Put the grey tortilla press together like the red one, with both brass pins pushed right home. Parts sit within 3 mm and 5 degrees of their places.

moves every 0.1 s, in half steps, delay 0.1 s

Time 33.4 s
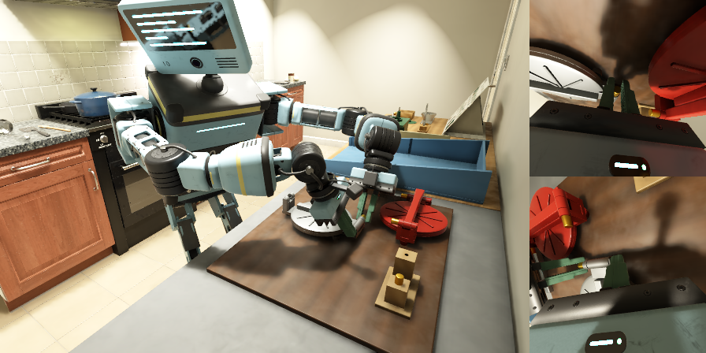C523 R549604401550587503448532421000e446563411 L562605419470584455584501446013e583565521

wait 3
R503502502501500498500 L494498491497500500512
R501502498 L496498492
R496500492501502498500 L498498496500500500500
R489494484 L505502504
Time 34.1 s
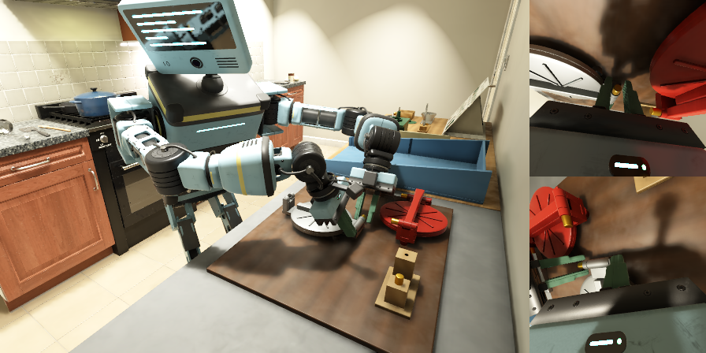C523 R549604401550587503448532421000e446563411 L561605418470584454584500446025e582565521

R489474484500502500500
R490456490500502500500 L503498502
R473450500 L505488506
R452454507 L509476512
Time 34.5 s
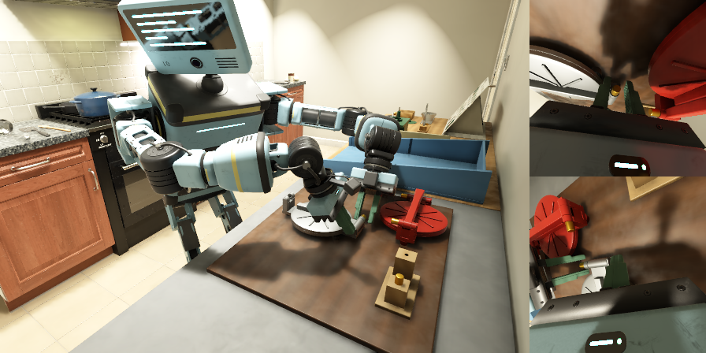C523 R547599398550586502447533422000e444560409 L562605419470584455584501446025e583565521

R424468516e418486459 L514462521503494500500
R399484525e399494455 L523454532504486501515
R387492528e390500461 L535460541509468502500
R383492530e388502469 L546476549516448502500
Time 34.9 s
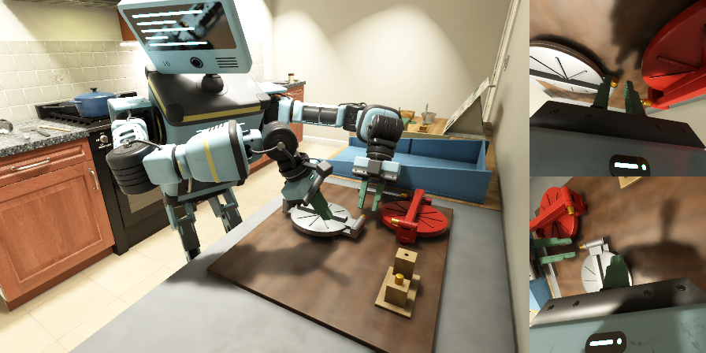C523 R532591401551586502447533422000e428558401 L565597424473585455587501450025e584562525

R381492529e387500478 L552484554520434500500
R381494529 L554490558522428501500
R381492529 L556488559519426502500
R386494530 L556490559514424501500
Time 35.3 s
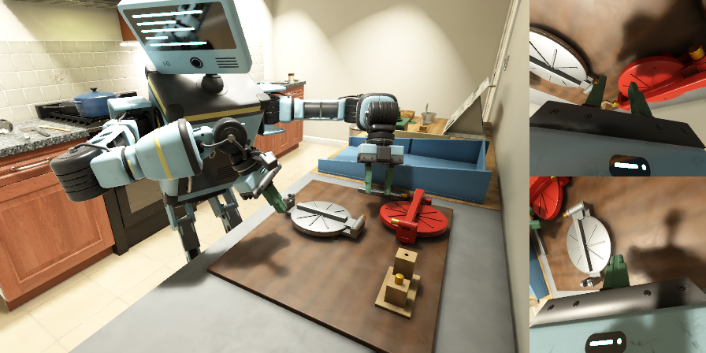C523 R506590407551586501447533422000e403558395 L576593435492591458600506495040e586556534

R401496526 L554490558510424497500
R419496522 L554490558506424495500e502480534
R445496514 L554490558502424494500e502486531
R467498508 L551490555499426494500e501492526
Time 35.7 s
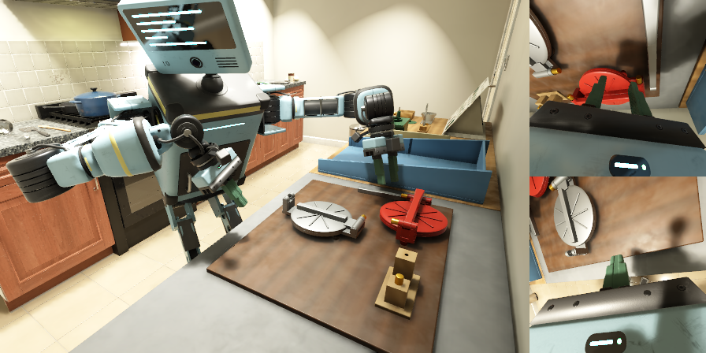C523 R484588413551586502447533422000e382558397 L588591449515594468586503551040e587553542

R484502505 L538508543501444496500
L524522525502466497500
L510532513501484498500
L503526502
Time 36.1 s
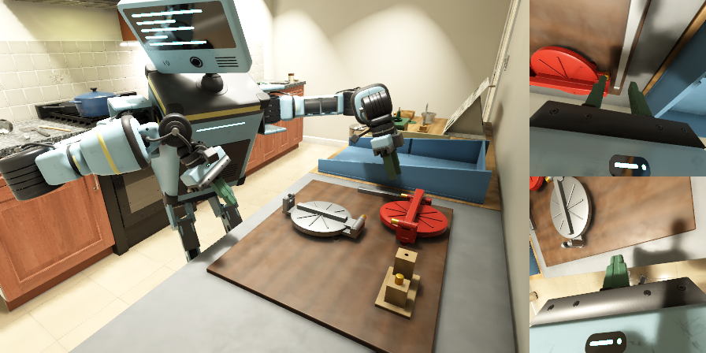C523 R479588414551586502447533422000e377558398 L596592458530593478557501582040e587552546

L500514500
hold
L500500500
hold
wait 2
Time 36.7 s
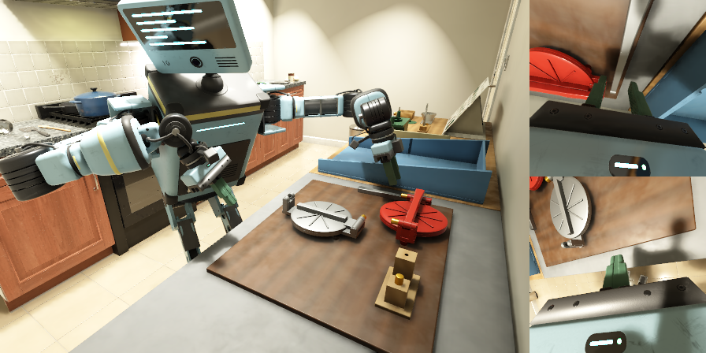C523 R479588414550586502447533422000e378558398 L597596459531593479555500583040e587554547

hold
L500508500
L500518500
L500532503502500501500
L500542503
L500544503
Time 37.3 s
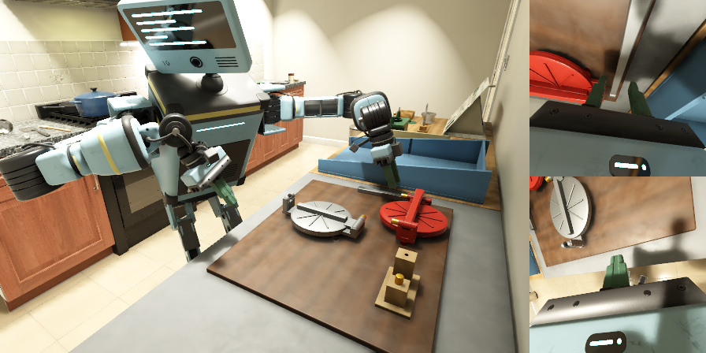C523 R479588414550586502447533422000e378558398 L597599459531593479555500583040e587555547

L499540502
L500528500499498502500
L500518500
L500508500500500500500
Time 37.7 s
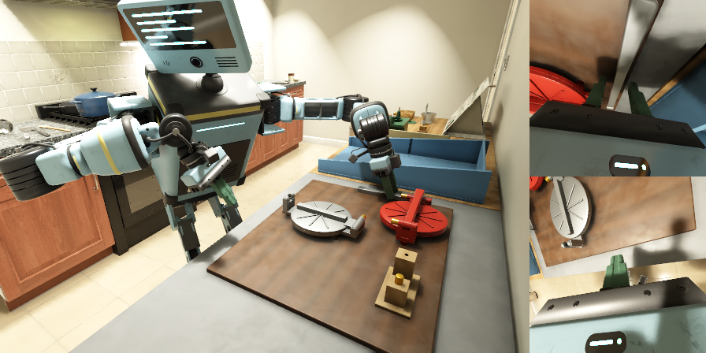C523 R479588414550586502447533422000e378558398 L597608459530593479555501584040e587558548

hold
hold
L500500500500500500460
hold
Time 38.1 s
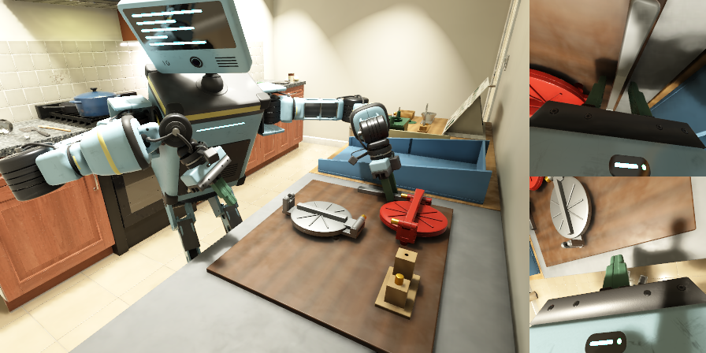C523 R479588414550586502447533422000e378558398 L597609459530593479555501584040e587558548

hold
hold
hold
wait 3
L500488500
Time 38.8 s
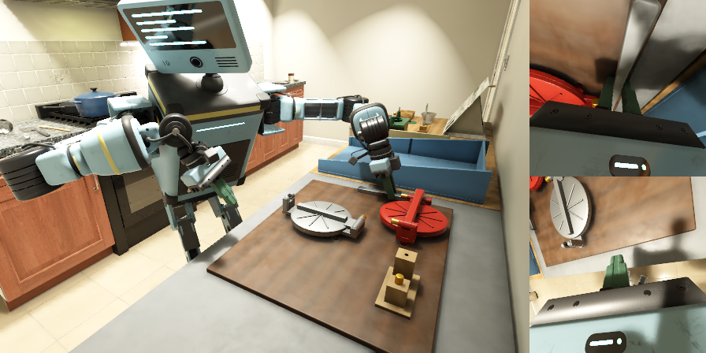C523 R479588414550586502447533422000e378558398 L597609459530593479555501584016e587558548

L500472500
L500446500
L500424500e500470500
L498412499500502500500e500464497
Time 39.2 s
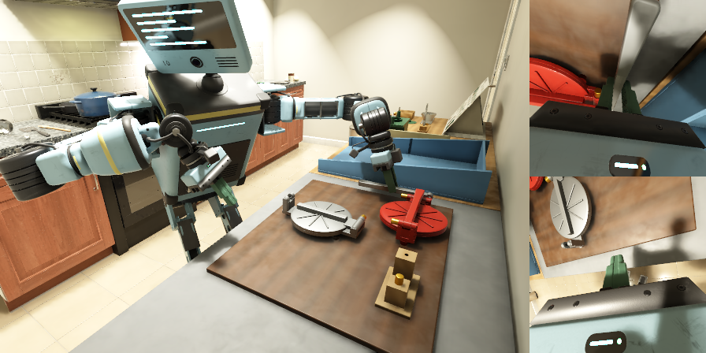C523 R479588414550586502447533422000e378558398 L597601459530593479555501584016e587557548

L494414495503508500500
L483434490507524500500
L472454481512542501500
L461478476516556502500
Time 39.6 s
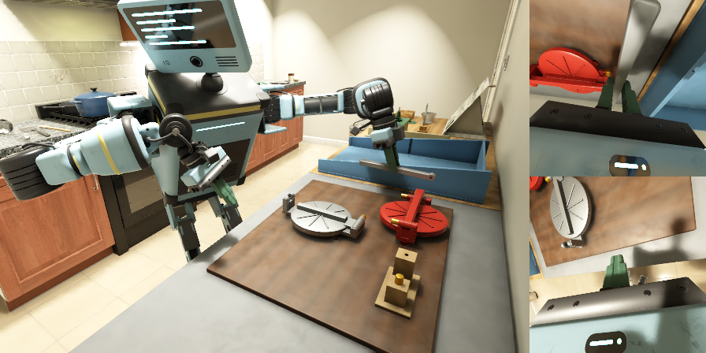C523 R479588414550586502447533422000e378557398 L594585458527594479566498575016e587550545

L450492473518568503500
L449500472518572503500
L449500472518574503500e496490462
L449500472515574504500
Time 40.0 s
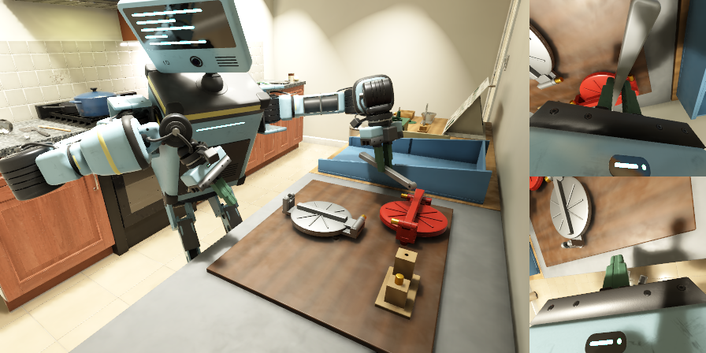C523 R479588414550586502447533422000e378557398 L584584451514597482595493532016e586549538

L449498472511574506500
L449496472508576506500
L447500473507576508500
L447498473504576508500
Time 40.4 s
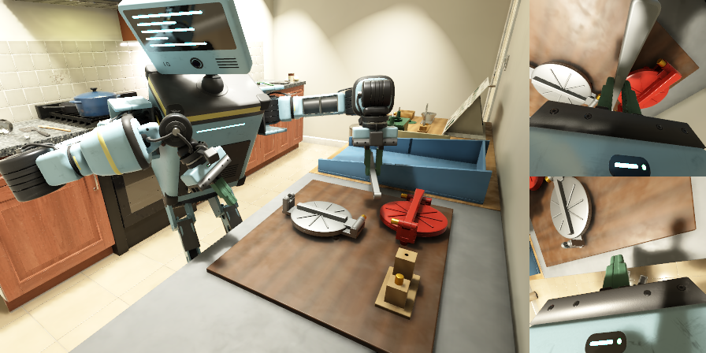C523 R479588414550586502447533422000e378558398 L572584445500599486597496474016e585548529

L449498472501576508500
L449498472498576509500
L449496472496574509500e486504462
L449496472493574510500e484502461
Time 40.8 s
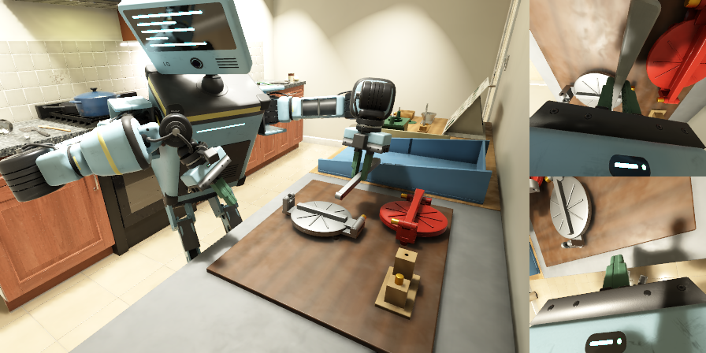C523 R479588414550586502447533422000e378558398 L561584439486598490566502425016e582550519

L449498472492574511500e483506462
L447498473489574512500
L450496473485574514500
L450496473482574514500
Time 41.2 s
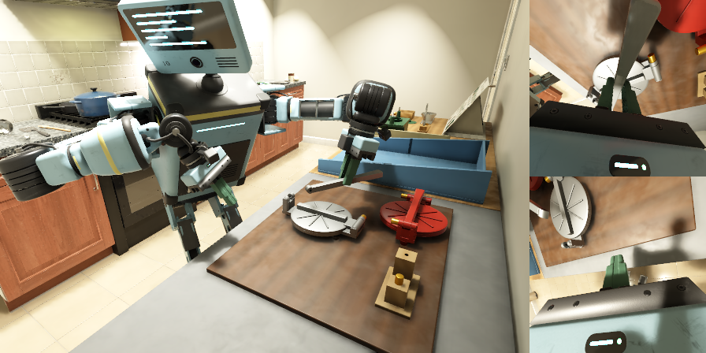C523 R479588414550586502447533422000e378558398 L549584433473596495514499401016e579551510

L450496473481572516500
L450498473481570516500
L452502474481566516500
L464512481484548511500
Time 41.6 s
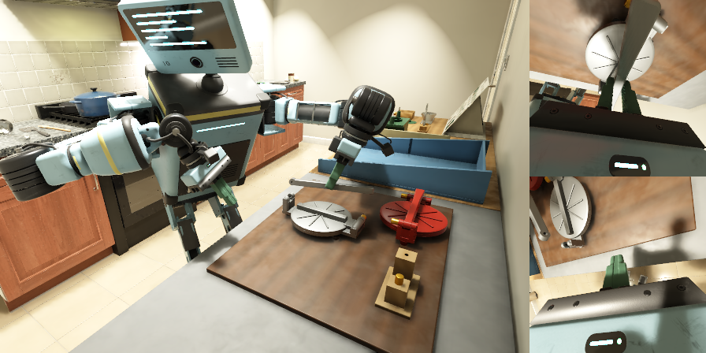C523 R479588414550586502447533422000e378558398 L538583426459591500462483409016e573555501

L478524489490530507500
L491524496495514504500
L497520500
L502510501
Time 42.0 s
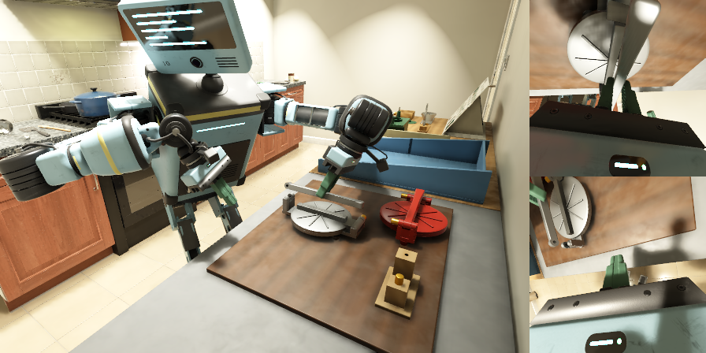C523 R479588414550586502447533422000e378558398 L534588424455589503445475420016e570559497

L502502501500500500500
hold
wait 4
L499502504498502499500
L498506506
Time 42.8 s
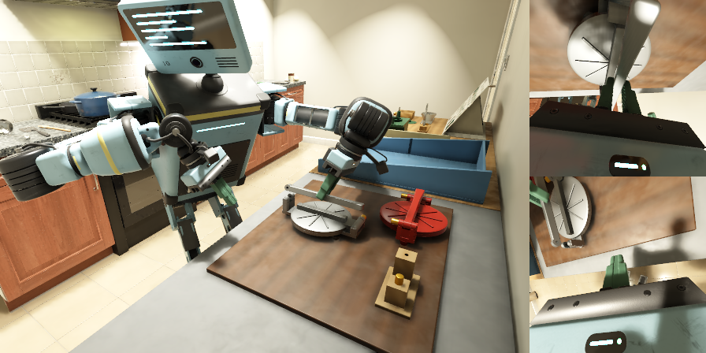C523 R479588414550586502447533422000e378558398 L534589424455589503446475420016e570560497

L499510504
L500510500
L500508500
L500506503
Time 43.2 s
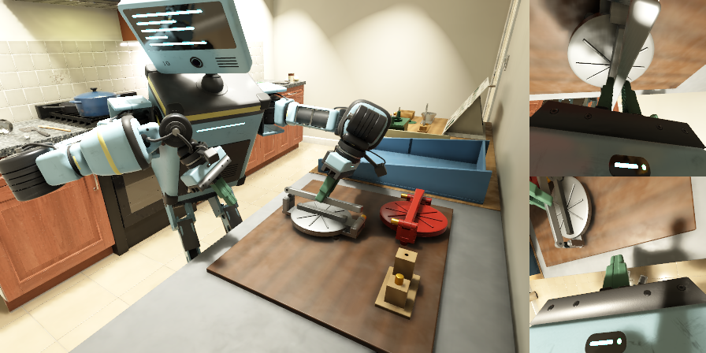C523 R479588414550586502447533422000e378558398 L534592425456590503445475421016e571561498

L502504504
L504504505
L502504504505500496500
L502506501513500490500
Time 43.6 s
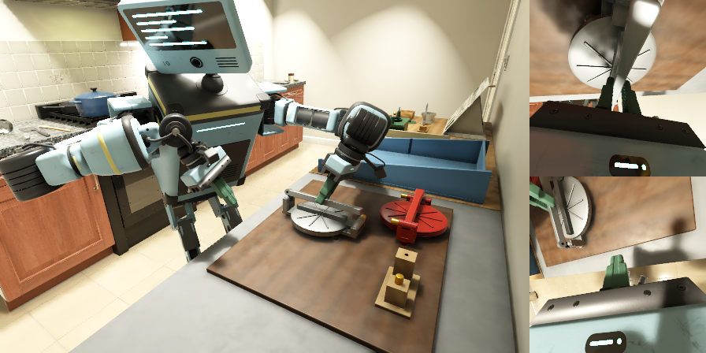C523 R479588414550586502447533422000e378558398 L534593426456590502445475421016e572562499

L500508500522500484500
L500512500527500480500
L501514498519500484500
L500512497509500492500
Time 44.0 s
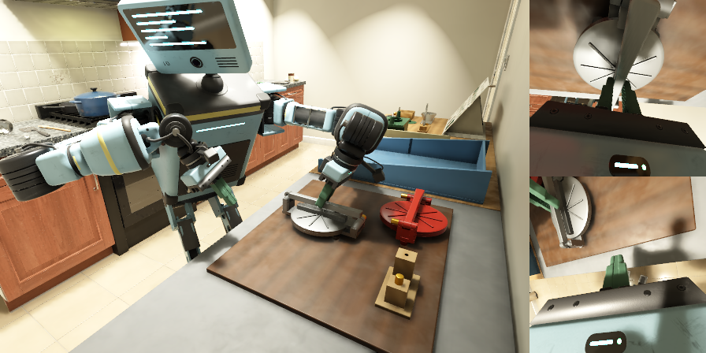C523 R479588414550586502447533422000e378558398 L535596426465592516443493418016e566559492

L500506500
hold
hold
L500500500
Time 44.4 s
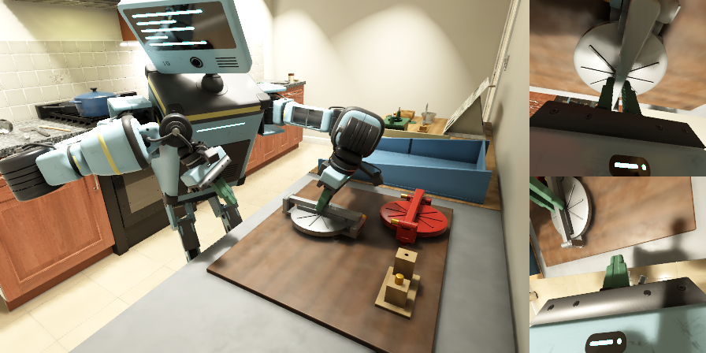C523 R479588414550586502447533422000e378558398 L535598426469593520443499418016e565559490

hold
hold
hold
L500502500502500501517
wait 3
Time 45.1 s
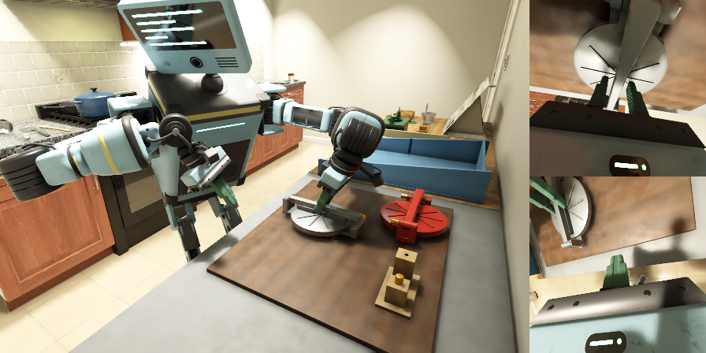C523 R479588414550586502447533422000e378558398 L535598425469593521443499418033e564559490

L499492502e504486505
L499480502e503470502
L503466492496502499500e500464503
L507454478488504496500
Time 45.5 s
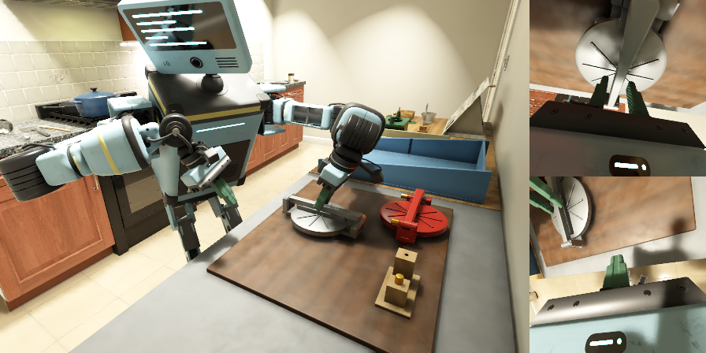C523 R479588414550586502447533422000e378558398 L535595426469593520443499418033e565556490

L514456451474512491494
L528472416458522483500
L534486391444528478500
L537490380437530473500
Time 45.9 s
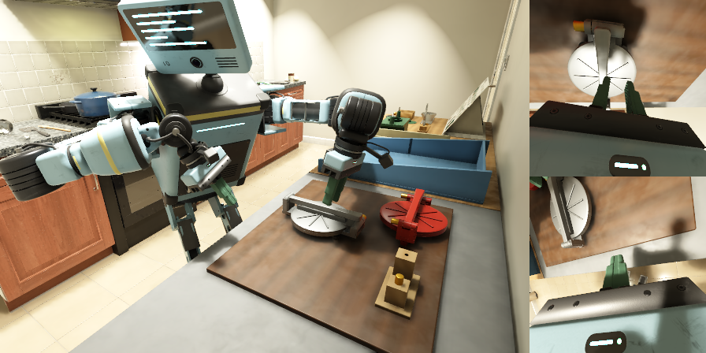C523 R479588414550586502447533422000e378558398 L539587412479598500433485427027e562549488

L539488377437530471500
L540486375438528466500
L539486377441526461500
L538486379442526457500
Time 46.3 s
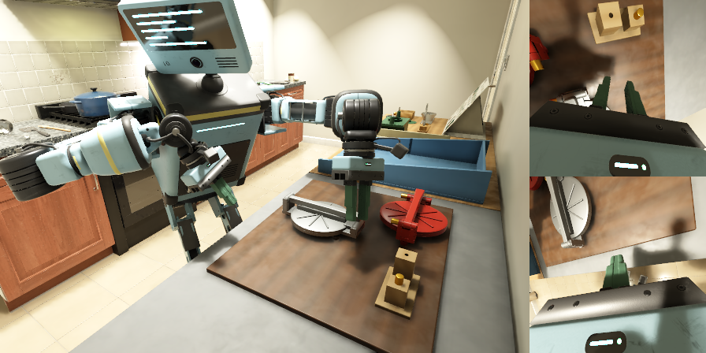C523 R479588414550586502447533422000e378558398 L548585385497591458415476454027e558549484

L537484380445524454500
L536484385447522453500
L529496404455518459500
L518516439470512473500
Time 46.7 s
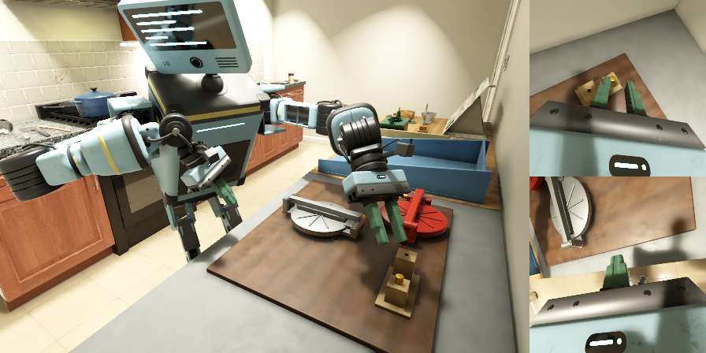C523 R479588414550586502447533422000e378558398 L556581360513566426403493476027e551552478

L510526470482506487500
L503528490
L500518497
L498508499
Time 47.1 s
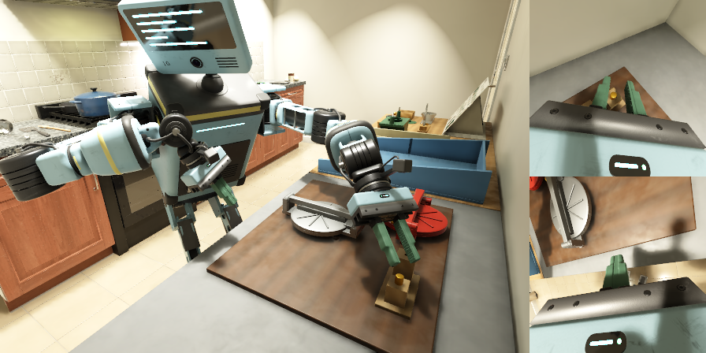C523 R479588414550586502447533422000e378558398 L558586354516557419402500480027e547557476

hold
L500502500
hold
hold
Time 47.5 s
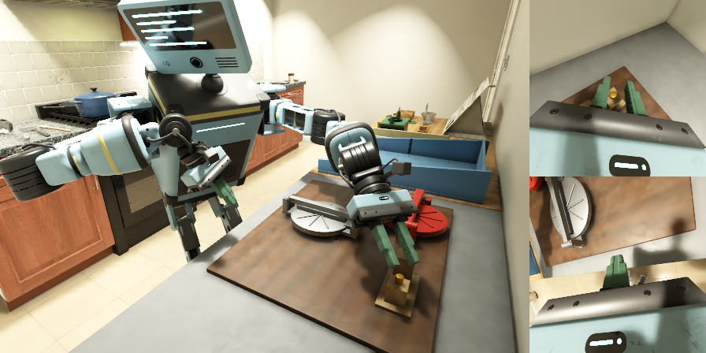C523 R479588414550586502447533422000e378558398 L558587354516556419402500480027e547558476

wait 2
L501510498
L502522497
L502532497
L504534498
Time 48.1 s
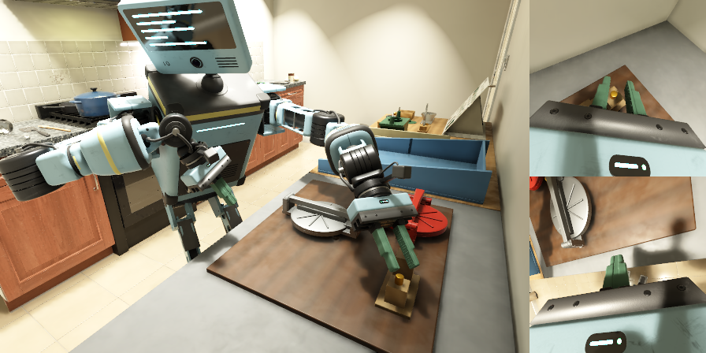C523 R479588414550586502447533422000e378558398 L558589353516556419402499480027e546559475

L501528498
L500516500
L500508500
hold
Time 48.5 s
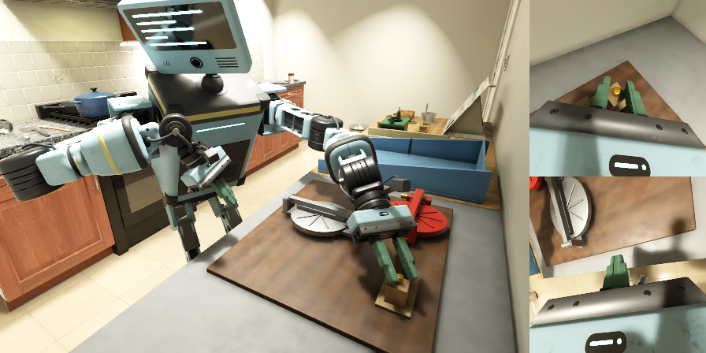C523 R479588414550586502447533422000e378558398 L558595353516556419402500480027e545562475

hold
L500500500500500500473
hold
hold
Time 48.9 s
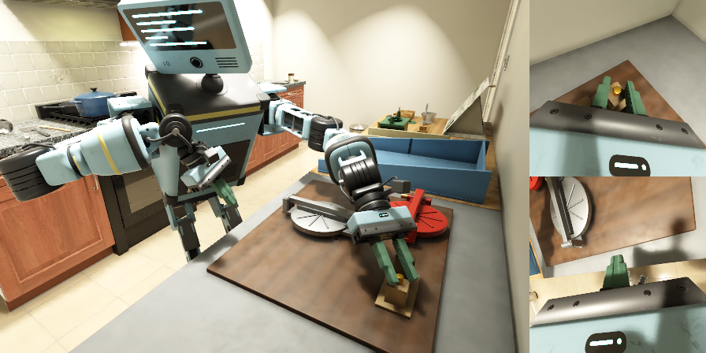C523 R479588414550586502447533422000e378558398 L559595353516556419402500480025e545562475

hold
hold
hold
R515502506498498509500 L500484500
R534504518498498519500 L500464500
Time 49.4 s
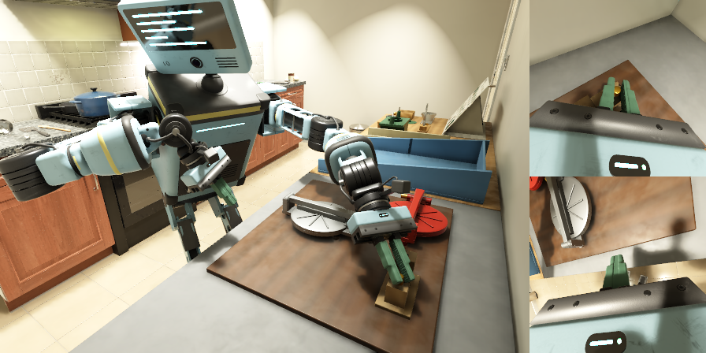C523 R479588414550587502447533422000e378558398 L559595353516557419402500480013e545562475

R563506532497498530500e626468484 L502440501
R583508542496496542500e668456495 L502428504500498503500
R591508548496496549500e685456516 L508440526504492518500
R587512547495496546500e677466537 L513464552505484536500
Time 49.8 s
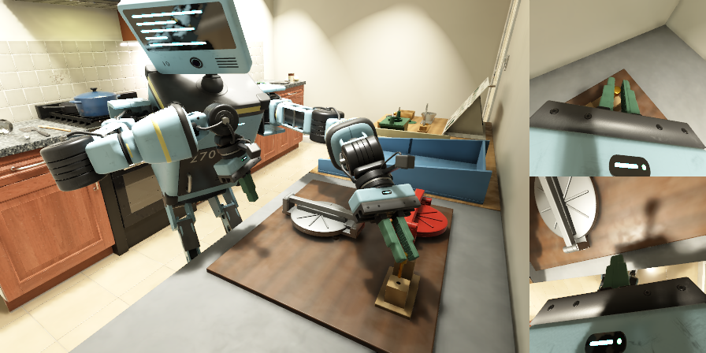C523 R494589421525597501442516420000e403552395 L558582354516557419402497479013e546556475

R571520542495496536500e638482543 L520484577506478552500
R551526533498496526500e594494538 L521494595508474563500
R528534519500498513500 L518500600510472567500
R514540511 L513502600513470567500
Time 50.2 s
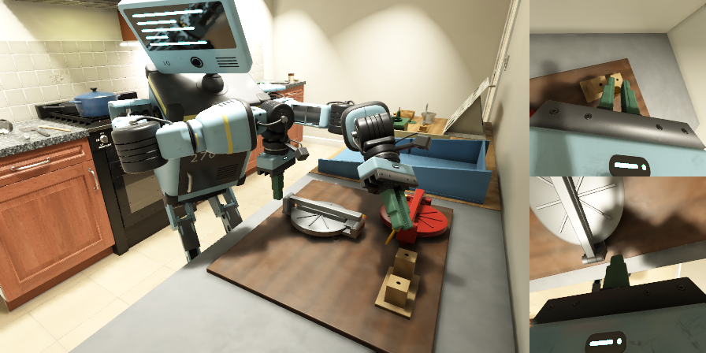C523 R508594430500600499442499418000e434547404 L563578372504565424417461461013e562554488

R505532506 L507506598517468565500
R502520504498500499500 L500506597521468566500
L494508595522466564500
L490510594523464562500e537508567
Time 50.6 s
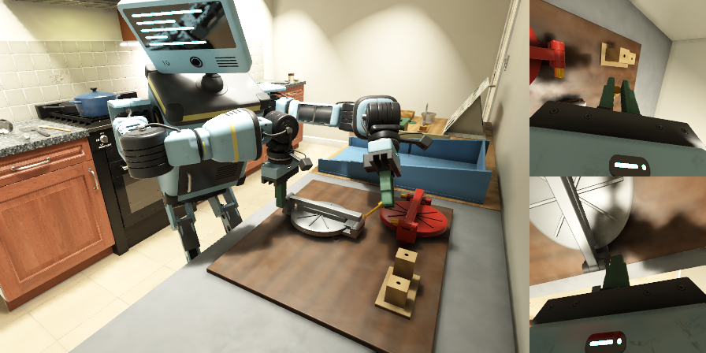C523 R509600431499600499442499418000e437551405 L564579393488572432455435439013e575557504

L484512592527464560500
R500500500 L478510591530464560500
L470512590534462558500
L463518590537462555500
